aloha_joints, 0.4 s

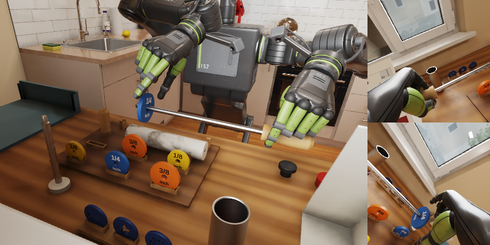R joints 116 1 -104 73 58 -84 67, 625 4 205, 32 -36 -88, 94 3 33, 64, tips 15 -7 124, 15 101 125, 6 43 75, -10 41 66, -22 39 60. L joints 97 54 -84 88 76 -50 44, 638 247 166, 25 -32 -91, -97 -1 -26, 3, tips 15 -33 123, 16 -58 125, 7 -45 63, -10 -44 56, -22 -41 51. Torso joints 327. Camera 1047 240 378, -84 -32 -44, -38 93 4
[1.695, 0.950, -1.460, 1.537, 1.330, -0.868, 0.760, 0.03, 0.015, -0.033, 0.123, 0.016, -0.058, 0.125, 0.007, -0.045, 0.063, -0.010, -0.044, 0.056, -0.022, -0.041, 0.051, 2.019, 0.025, -1.814, 1.268, 1.013, -1.462, 1.174, 0.67, 0.015, -0.007, 0.124, 0.015, 0.101, 0.125, 0.006, 0.043, 0.075, -0.010, 0.041, 0.066, -0.022, 0.039, 0.060, 0.327]

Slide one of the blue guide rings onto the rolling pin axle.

[1.696, 0.950, -1.458, 1.534, 1.334, -0.868, 0.759, 0.00, 0.017, -0.047, 0.119, 0.017, -0.048, 0.122, 0.007, -0.045, 0.063, -0.010, -0.043, 0.056, -0.021, -0.041, 0.051, 2.078, 0.168, -1.688, 1.507, 1.181, -1.543, 1.268, 0.74, 0.015, -0.012, 0.123, 0.016, 0.106, 0.123, 0.006, 0.043, 0.074, -0.010, 0.040, 0.066, -0.021, 0.039, 0.060, 0.326]
